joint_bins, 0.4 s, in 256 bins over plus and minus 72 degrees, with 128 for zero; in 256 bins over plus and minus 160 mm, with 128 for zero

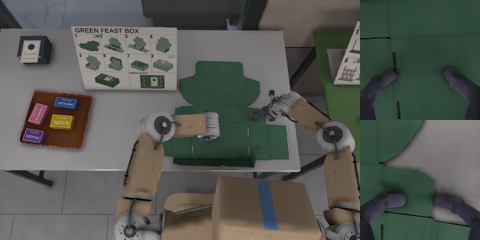R joints 89 9 -127 54 -44 15 -127, 534 -185 2, 17 13 -98, 5 -99 -12, 40, tips 0 -29 130, 0 28 130. L joints 93 -3 -122 81 -58 -7 -94, 433 76 18, 23 0 -97, 1 -100 0, 76, tips 0 47 146, 0 -46 147. Torso joints 491. Base. Camera 29 160 1297, 34 1 -94, 5 -100 1

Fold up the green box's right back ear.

128 126 128 127 127 128 129 81 128 128 128 128 128 128 128 128 128 128 128 128 128 152 128 128 128 128 128 128 128 128 128 128
